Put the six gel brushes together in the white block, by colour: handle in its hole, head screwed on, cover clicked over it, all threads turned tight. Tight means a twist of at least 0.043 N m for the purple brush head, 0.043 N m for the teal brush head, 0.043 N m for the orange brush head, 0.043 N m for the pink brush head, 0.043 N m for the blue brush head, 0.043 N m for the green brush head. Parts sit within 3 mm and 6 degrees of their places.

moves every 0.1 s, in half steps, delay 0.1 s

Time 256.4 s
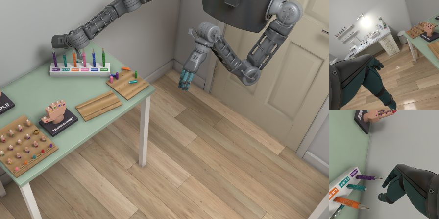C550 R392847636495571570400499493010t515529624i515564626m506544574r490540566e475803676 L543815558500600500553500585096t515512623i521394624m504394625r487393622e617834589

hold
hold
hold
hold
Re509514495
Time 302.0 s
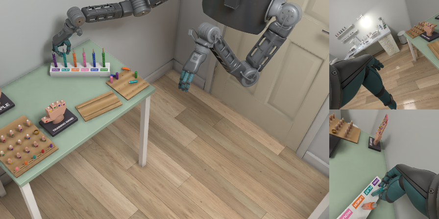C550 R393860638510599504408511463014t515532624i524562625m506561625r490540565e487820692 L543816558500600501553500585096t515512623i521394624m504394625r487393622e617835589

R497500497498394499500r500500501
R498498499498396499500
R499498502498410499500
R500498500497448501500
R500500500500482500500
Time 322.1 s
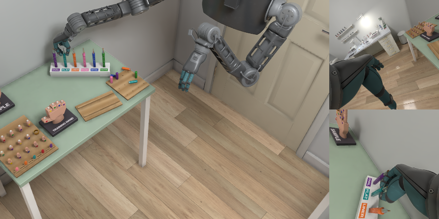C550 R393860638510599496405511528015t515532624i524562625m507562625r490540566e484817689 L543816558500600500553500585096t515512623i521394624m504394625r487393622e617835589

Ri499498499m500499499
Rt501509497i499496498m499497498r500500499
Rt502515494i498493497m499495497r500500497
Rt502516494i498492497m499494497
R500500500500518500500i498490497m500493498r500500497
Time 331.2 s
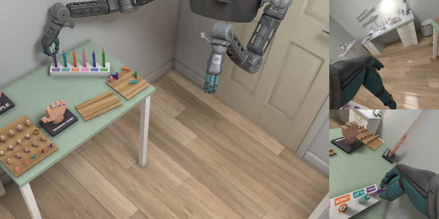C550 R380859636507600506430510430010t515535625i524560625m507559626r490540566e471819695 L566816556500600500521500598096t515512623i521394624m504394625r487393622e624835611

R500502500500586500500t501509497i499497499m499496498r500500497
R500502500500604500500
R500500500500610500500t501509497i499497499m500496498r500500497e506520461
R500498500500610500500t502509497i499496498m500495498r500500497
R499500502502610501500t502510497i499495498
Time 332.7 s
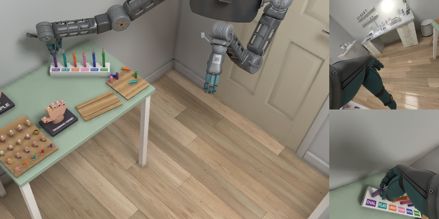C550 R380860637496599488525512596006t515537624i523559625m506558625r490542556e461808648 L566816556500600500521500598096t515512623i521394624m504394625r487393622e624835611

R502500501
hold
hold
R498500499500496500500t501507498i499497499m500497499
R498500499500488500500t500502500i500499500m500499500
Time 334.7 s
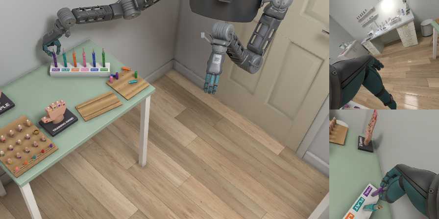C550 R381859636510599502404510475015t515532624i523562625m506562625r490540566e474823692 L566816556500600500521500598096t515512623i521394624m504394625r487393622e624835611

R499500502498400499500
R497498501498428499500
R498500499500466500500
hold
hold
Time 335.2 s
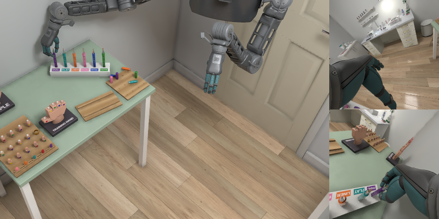C550 R380859637506600508441510420015t515532624i523562625m506562625r490540566e469817695 L566816556500600500521500598096t515512623i521394624m504394625r487393622e624835611

R500500500500502500500t500502500i500499500m500498500
R498500499500504500500t500504500i500497500m500495500
R501502498500508500500t500504500
R501502498500516500500t500504500i500497500
R500502500500546500500t500499500m501500500
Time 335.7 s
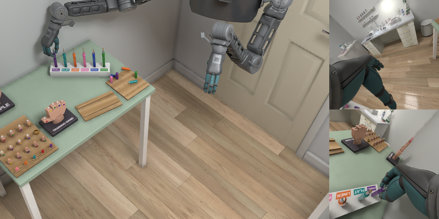C550 R380859636506600508439510421010t515534624i523560625m506558625r490540566e469817695 L566816556500600500521500598096t515512623i521394624m504394625r487393622e624835611

R499502502500578500500t501504499i500499500m500498499
R502502501500596500500t501508497i500498499m500496498r500500497
R502500501500600500500t502512497i499497499m499495498
R500498500500602500500t502510497r500500497
R498498499499602502500i499495498m499495498r500500497
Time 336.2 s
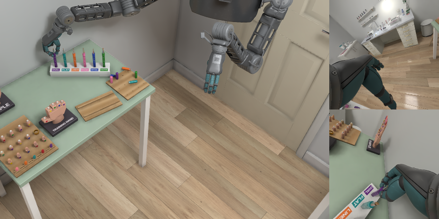C550 R381860636510599502404510474006t515537624i524559625m506557625r490540564e474823692 L566816556500600500521500598096t515512623i521394624m504394625r487393622e624835611

R498500499499600502500i499494498e491508441
R500500500500600500500m500495498r500500497
R499498502500602500500r500501497
R500498500500602500500
R500498500501600498500
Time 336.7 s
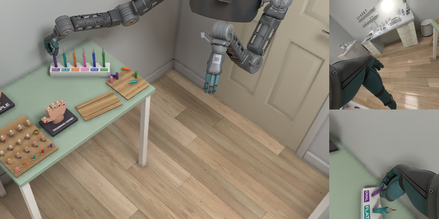C550 R380860636508599492420511559005t515537624i524559625m506555624r490540559e472825676 L566816556500600500521500598096t515512623i521394624m504394625r487393622e624835611

R500500500501600498500i499494498m500497499r500501498
R500500500502602501500
R500498500502600501500
R500498500500594500500r500501499
R500498500500586500500
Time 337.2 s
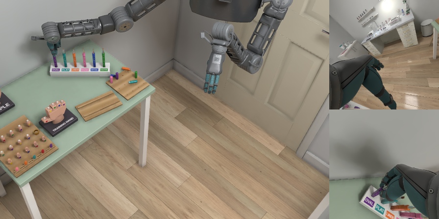C550 R380860636499599488497512599005t515537624i524559625m506556625r490542557e465815654 L566816556500600500521500598096t515512623i521394624m504394625r487393622e624835611

R502500501500562500500
R502500501500530500500
hold
hold
hold
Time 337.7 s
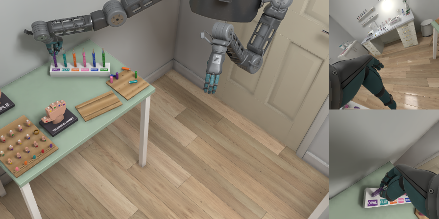C550 R380860637495599489541512591005t515537624i524559625m506556625r490543556e458801646 L566816556500600500521500598096t515512623i521394624m504394625r487393622e624835611

R500500500500496500500t501505499i499496499m500498499
R500500500500488500500t500501500i500499500m500499500
R500500500500460500500t500498500i500502500m500502500
R498500499501432498500t500497500i500503500m500503500e534570543
R502502501503412499500m500503500
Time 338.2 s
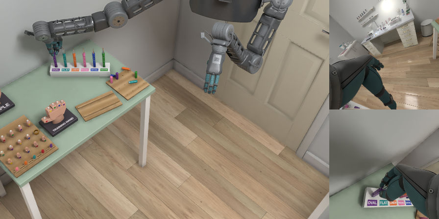C550 R380860636496599488529512595007t515536624i524560625m506556625r490543556e460806648 L566816556500600500521500598096t515512623i521394624m504394625r487393622e624835611

R500500500502404501500
R500500500500400500500t500499500i500499500m500503500r500499503
R500500500498398499500t500498500i500499500m500503500r500498506
R500500500498398499500r500497507
R498500499500400500500r500499506e522518588
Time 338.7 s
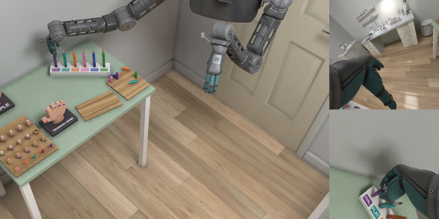C550 R380860636505599490448511585013t515534624i524562625m506561625r490541559e469823667 L566816556500600500521500598096t515512623i521394624m504394625r487393622e624835611

R498500499500400500500r500500504
R498500499500400500500
R500500500500398500500r500500502
R500500500498398499500
R500498500498400499500
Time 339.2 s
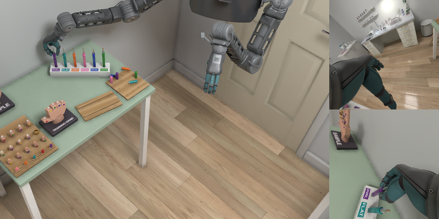C550 R381860636510599499401510511014t515532624i524562625m506562625r490540565e474825687 L566816556500600500521500598096t515512623i521394624m504394625r487393622e624835611

R498500499498400499500
R498500499500400500500
R497500501500400500500
R499498502498428499500
R500498500498466499500
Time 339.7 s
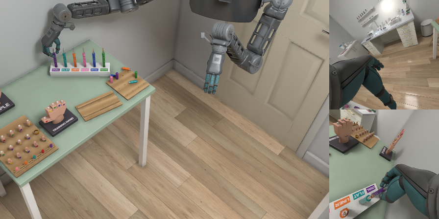C550 R381860636507599507430510429014t515532624i524562625m506562625r490540566e470818696 L566816556500600500521500598096t515512623i521394624m504394625r487393622e624835611

hold
hold
R498502499500502500500t500501500i500498500m500498500
R498502499500504500500t500504500i500496500m500495500
R498502499500508500500i500496500
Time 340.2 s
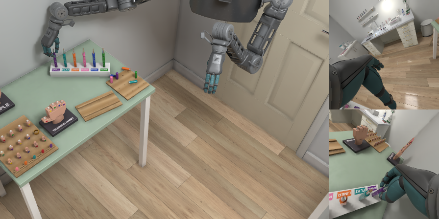C550 R380859636506600508441510420014t515532624i524561625m506561625r490540566e469816695 L566816556500600500521500598096t515512623i521394624m504394625r487393622e624835611

R500500500500516500500i500496500
R500500500500546500500t501501500i500499500m500500499
R500502500500578500500t501505498i499498499m500498498r500500498
R500502500500596500500t501510497i499496498m500496498r500500497
R500500500500600500500
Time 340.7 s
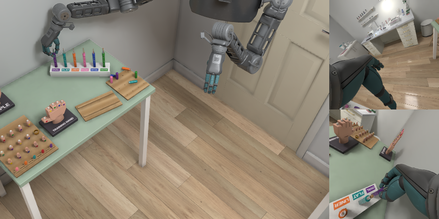C550 R380860636509599505419510442008t515535624i524558625m506558625r490540566e471820695 L566816556500600500521500598096t515512623i521394624m504394625r487393622e624835611

R500498500500602500500t501509497m500495498r500500497
R499500502500602500500i499496499r500500497
R499500502499602502500
R500500500502600501500r500500497
R500500500502600501500e478492425
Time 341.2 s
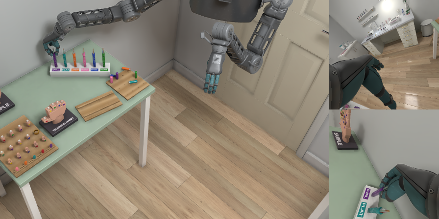C550 R380860636510599495404511527006t515536623i524557625m506558625r490540561e473825684 L566816556500600500521500598096t515512623i521394624m504394625r487393622e624835611

R500498500500602500500r500501497
R499498502500602500500
R500498500501600498500
R500498500500600500500r500501498
R500500500500600500500
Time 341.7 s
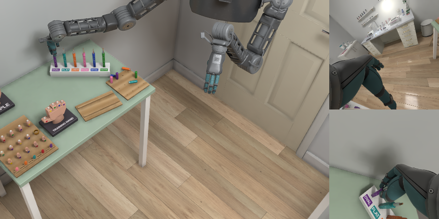C550 R380860637503599489463511592006t515536623i524557625m506558625r490541558e468821663 L566816556500600500521500598096t515512623i521394624m504394625r487393622e624835611

R502500501500592500500
R500498500500584500500
R500500500502564501500
R500500500502532501500
R502502501500508500500
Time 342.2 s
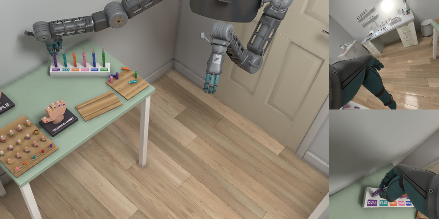C550 R380860637495599489538512592006t515536623i524557625m506558625r490542556e459802647 L566816556500600500521500598096t515512623i521394624m504394625r487393622e624835611

hold
hold
R498498499500496500500t501506498i499497499m500497499r500501500
R498498499500488500500t500501500i500499500m500499500r500501500
R498500499500458500500t500498500i500502500m500502500r500499500
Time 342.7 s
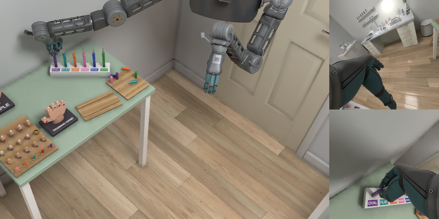C550 R380860637495599490540512591006t515536623i524557625m506558625r490542556e458801647 L566816556500600500521500598096t515512623i521394624m504394625r487393622e624835611

R500500500500428500500t500498500i500503500m500503500r500499500
R503502499501408498500i500502500e540584568
R502502501500402500500m500501500
R498500499500400500500
R500500500500400500500t500499500i500501500m500501500r500499504
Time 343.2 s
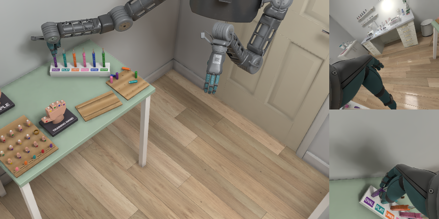C550 R380860636502599489480511597011t515534624i524560625m506560625r490542556e466818659 L566816556500600500521500598096t515512623i521394624m504394625r487393622e624835611

R500500500500398500500
R500500500500398500500i500502500r500499505
R498498499500400500500t500499501r500499505e518506582
R498500499500400500500t500499501r500500505
R498500499498400499500m500501501r500500504
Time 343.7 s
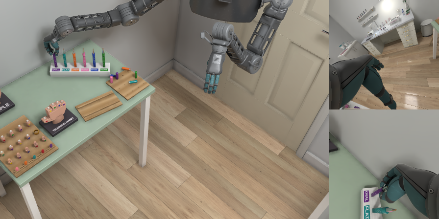C550 R380860636509599495411510544014t515533624i524562625m506561625r490540561e472825680 L566816556500600500521500598096t515512623i521394624m504394625r487393622e624835611

R500500500498400499500t500499500
R500498500500400500500
R500500500500398500500r500500501
R498500499498398499500
R497500501498402499500
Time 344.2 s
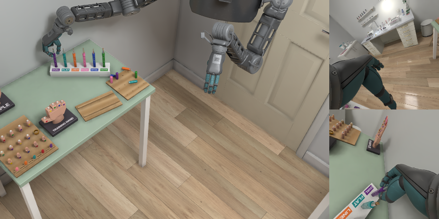C550 R381860636509600504410510457016t515532624i524562625m506562626r490540566e473821695 L566816556500600500521500598096t515512623i521394624m504394625r487393622e624835611

R498498499498432499500
R500498500500470500500
hold
R502502501
hold
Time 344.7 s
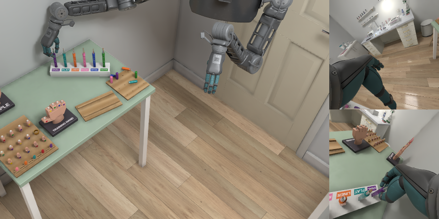C550 R380859636506600508441510420016t515531624i524562625m506562626r490540566e469816696 L566816556500600500521500598096t515512623i521394624m504394625r487393622e624835611

hold
R498502499500502500500t500505500i500495500m500494500
R498502499500504500500
R498500499500506500500t500505500i500495500
R500500500500514500500t500503499i499498499m500498499
R500500500500546500500t501507498i499497499m500497498r500500498
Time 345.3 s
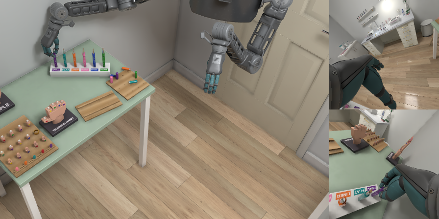C550 R380860636506600507439510421009t515534625i524558626m507558626r490540566e469816696 L566816556500600500521500598096t515512623i521394624m504394625r487393622e624835611

R500500500500580500500t501512496i499495498m499495497r500500497
R500502500500596500500t501511496
R500500500500600500500t502511497i499494498m499495498r500500497
R500500500500602500500m500495498r500500497
R498500499499602502500
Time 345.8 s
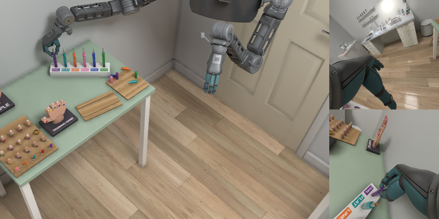C550 R380860636510599502404511474005t514537624i524558625m506557625r490540563e473822693 L566816556500600500521500598096t515512623i521394624m504394625r487393622e624835611

R498498499499602502500r500500497
R500498500500600500500
R499500502501600498500e478492425
R499500502501602498500r500501497
R499500502502602501500
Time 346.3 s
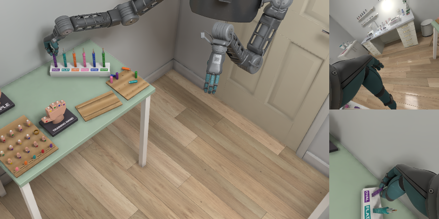C550 R380860636508599492420511559005t514537624i524558625m506557625r490540559e471824677 L566816556500600500521500598096t515512623i521394624m504394625r487393622e624835611

R503500499502600501500
R503500499500600500500r500501499
R500498500500600500500
R500498500500592500500
R500498500500584500500
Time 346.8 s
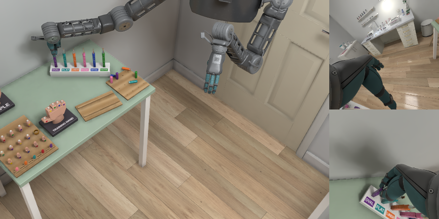C550 R380860636500599488489512599005t514537624i524558625m506557625r490542556e464815655 L566816556500600500521500598096t515512623i521394624m504394625r487393622e624835611

R502500501500564500500
R502500501501532498500
hold
R500502500500500500500
R500500500
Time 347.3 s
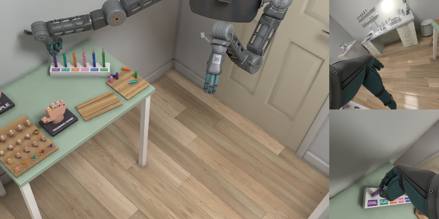C550 R380860637496599490541511590005t514537624i524558625m506557625r490542556e458800647 L566816556500600500521500598096t515512623i521394624m504394625r487393622e624835611

R500500500
hold
Rt502507498i499495499m500497499r500501500
R500500500500496500500t500502500i500499500m500499500r500501500
R498500499500486500500t500499500i500501500m500501500r500499500
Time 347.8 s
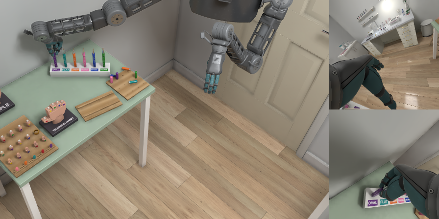C550 R380860637495599489541512590006t514537624i524558626m506557625r490543556e458801647 L566816556500600500521500598096t515512623i521394624m504394625r487393622e624835611

R498500499500458500500t500497500i500504500m500503500r500499500
R500500500502428501500t500497500m500504500
R502502501502410501500m500503500e540584568
R502502501500402500500t500498500m500502500r500500502
R498500499500400500500m500501500r500499505
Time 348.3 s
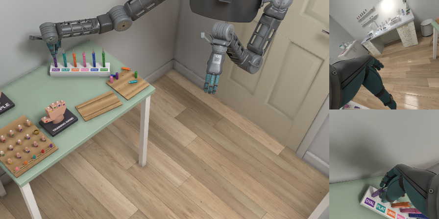C550 R380860636500599489489511599013t514533624i524562626m506561625r490542556e464814655 L566816556500600500521500598096t515512623i521394624m504394625r487393622e624835611

R498500499500400500500t501499500m500501500r500498506
R500498500500400500500t501499500r500498506
R500500500500398500500r500499505
R500500500500398500500e518508584
R500500500501400498500
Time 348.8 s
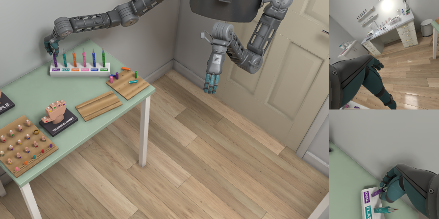C550 R380860636508600494415510552015t515532624i524562626m506562625r490540564e471825677 L566816556500600500521500598096t515512623i521394624m504394625r487393622e624835611

R500498500499400497500r500501501
R498498499498400499500
R498500499498400499500
R498500499500400500500
R498498499498400499500
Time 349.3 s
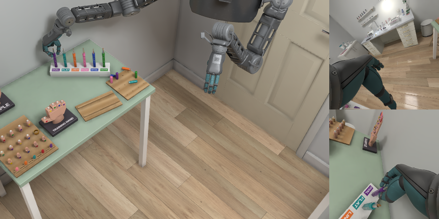C550 R381860636510599503407510466015t515532624i524562626m506562625r490541566e473822693 L566816556500600500521500598096t515512623i521394624m504394625r487393622e624835611

R499500502498402499500
R500500500497430501500
hold
R501500498500494500500
hold
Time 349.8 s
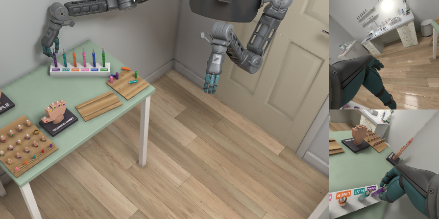C550 R380860636506600507441509420015t515532624i524562626m506562625r490541566e469816696 L566816556500600500521500598096t515512623i521394624m504394625r487393622e624835611

Rt500504500i500495500m500496500
Rt500505500m500495500
R500502500500502500500t500505500
R500502500500506500500t500504499i499497499m500498499
R500500500500512500500t501508497i499495498m500497498r500500498
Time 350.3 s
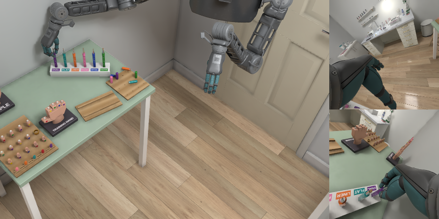C550 R380860636506600507440509421008t515535625i524558626m506558626r490541566e469816696 L566816556500600500521500598096t515512623i521394624m504394625r487393622e624835611

R500502500500540500500t501511496i498494497m500496497r500500497
R500500500500574500500
R500500500500594500500t501510497i499494498m500495498r500500497
R500500500500600500500r500500497
R498500499500602500500t502510497
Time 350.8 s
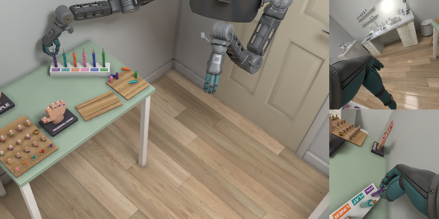C550 R380860636509599503408510463006t515537624i524557625m506558625r490541562e472820696 L566816556500600500521500598096t515512623i521394624m504394625r487393622e624835611

R499500502500602500500r500500497
R499500502500600500500
R500500500500600500500e484502436
R500500500500602500500r500501498
R499500502502602501500
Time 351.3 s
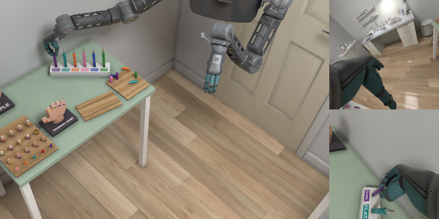C550 R380860636509599493414511549006t515536624i524557625m506557625r490541559e472824682 L566816556500600500521500598096t515512623i521394624m504394625r487393622e624835611

R500500500500600500500
R500500500500600500500r500501498
R502500501501600498500
R502498501501600498500
R500498500500594500500
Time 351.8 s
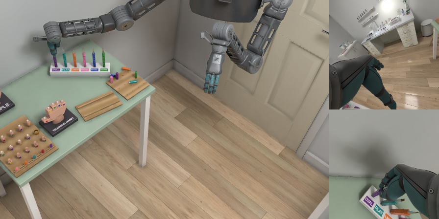C550 R380860637501599488485512598006t515536624i524557625m506557625r490542556e466818660 L566816556500600500521500598096t515512623i521394624m504394625r487393622e624835611

R500500500502586501500
R500500500502570501500
R502500501500540500500
hold
hold
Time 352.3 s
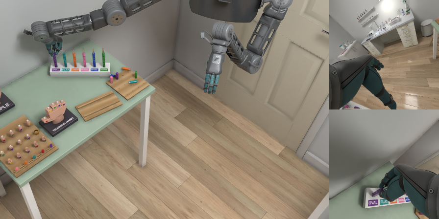C550 R380860636495599490541512590006t515536624i524557625m506557625r490542556e458800647 L566816556500600500521500598096t515512623i521394624m504394625r487393622e624835611

hold
R499500497500496500500t502508498i499496499m500497499r500501500
R498498499500488500500t501503500i500499500m500499500r500501500
R498500499500460500500t500499500i500501500m500501500r500499500
R500500500500430500500t499497500i500503500m500503500r500499500
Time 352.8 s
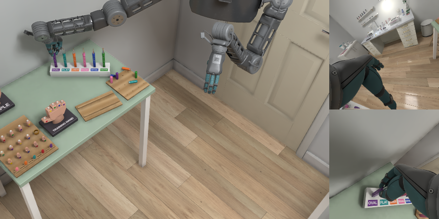C550 R380860637496599489536512593007t515536624i525558626m507558625r490543556e458802647 L566816556500600500521500598096t515512623i521394624m504394625r487393622e624835611

R502502501500410500500t499497499e538584567
R502502501500404500500m500503500
R498500499500400500500t500499500i500502500r500500502
R498500499500398500500r500499505
R500500500500398500500t500499501i499501500r500498506
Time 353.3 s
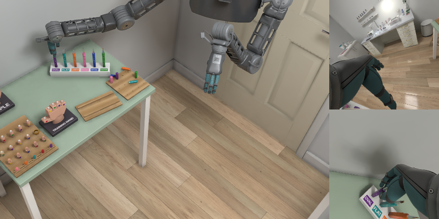C550 R380860636504599490457511589013t515533624i525561626m507561625r490542556e467820663 L566816556500600500521500598096t515512623i521394624m504394625r487393622e624835611

R500500500500400500500i499501500r500498506e522518590
R500498500500400500500r500499505
R498498499500400500500r500500504
R500500500498400499500
R500500500498400499500
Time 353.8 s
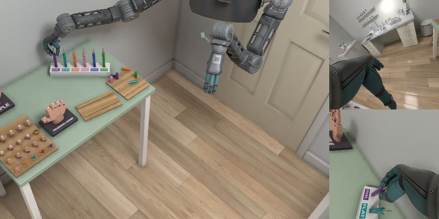C550 R380860636510599497403510521015t515532625i524562626m506562625r490540565e472824685 L566816556500600500521500598096t515512623i521394624m504394625r487393622e624835611

R497498501500398500500r500500501
R498498499500398500500
R498500499498400499500
R500500500498402499500
R500500500498428499500
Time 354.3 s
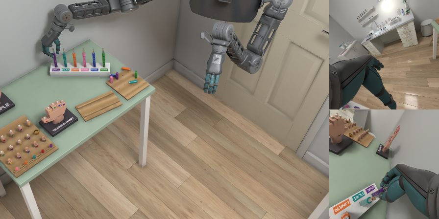C550 R381860636508599506423510437015t515532625i524562626m506562625r490540566e471819696 L566816556500600500521500598096t515512623i521394624m504394625r487393622e624835611

R498498499499466502500
R500500500500492500500
hold
Rt500504500i500497500m500498501
R498500499t500505500i500494500m500495501
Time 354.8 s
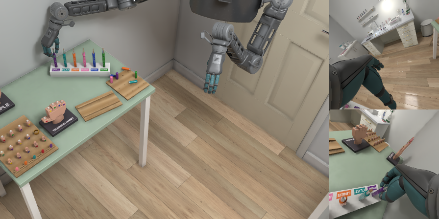C550 R380860636506600508441510420015t515532625i524562626m506562625r490540566e468816697 L566816556500600500521500598096t515512623i521394624m504394625r487393622e624835611

R498502499500504500500m500495500
R500502500500506500500t501506499i500497499m500497499r500500499
R502502501500510500500t501510496i499497498m500497497r500500497
R500502500500536500500t501510497
R500502500500570500500i499496498r500500497
